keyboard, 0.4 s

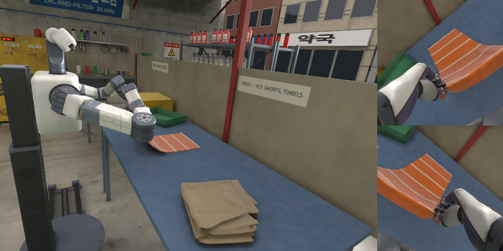R -238 396 1171, -16 99 -1, 83 14 54, 0, tips 16 37 125, 22 52 126, 5 50 125, -13 47 122, -28 49 109. L -351 395 1371, -9 99 -14, -89 -14 -43, 0, tips 14 -37 125, 22 -50 126, 6 -51 125, -13 -47 122, -28 -49 109. Base. Camera 580, 2 30 95, 100 -8 0

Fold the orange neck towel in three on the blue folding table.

R> a3 r28 s4 L> a6 r27 s4
